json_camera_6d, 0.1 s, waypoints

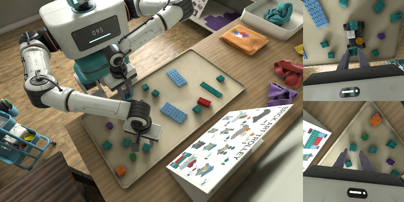R -25 176 716, 4 54 84, -95 -24 20, 48. L -119 -23 813, 5 53 84, -76 56 -31, 30. Base. Camera 761, -5 -54 -84
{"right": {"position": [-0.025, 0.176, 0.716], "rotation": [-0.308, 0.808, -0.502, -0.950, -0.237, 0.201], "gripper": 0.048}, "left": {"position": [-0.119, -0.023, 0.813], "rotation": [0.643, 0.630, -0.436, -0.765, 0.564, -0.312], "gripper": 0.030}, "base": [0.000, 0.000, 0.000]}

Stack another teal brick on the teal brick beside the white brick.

{"right": {"position": [-0.023, 0.187, 0.724], "rotation": [-0.333, 0.800, -0.499, -0.942, -0.257, 0.218], "gripper": 0.048}, "left": {"position": [-0.129, -0.011, 0.816], "rotation": [0.627, 0.635, -0.451, -0.777, 0.546, -0.312], "gripper": 0.000}, "base": [0.000, 0.000, 0.000]}
